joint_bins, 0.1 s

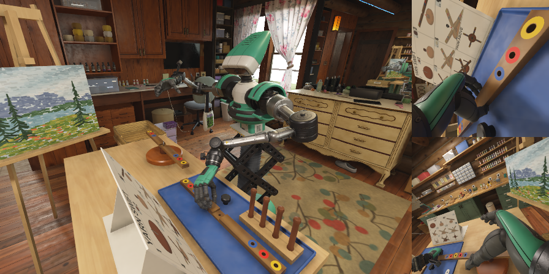R joints 73 68 -46 123 89 -41 74, 493 -83 341, 3 89 -45, 100 0 8, 96, tips 15 -12 123, 21 106 124, 4 106 125, -13 107 122, -28 104 102. L joints 78 82 -88 112 31 -73 51, 478 479 23, -13 50 -85, -97 -26 -1, 30, tips 16 -25 124, 21 -69 125, 4 -70 125, -12 -63 122, -27 -65 109. Torso joints 232. Base. Camera 707 1015 536, -34 -86 -39, -93 37 1

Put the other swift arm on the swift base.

129 128 128 128 130 125 131 255 128 128 128 128 128 128 128 128 128 128 128 128 128 128 128 128 128 128 128 128 128 128 41 128 128 128 128 128 128 128 128 128 128 128 128 128 128 128 128 128 128 128
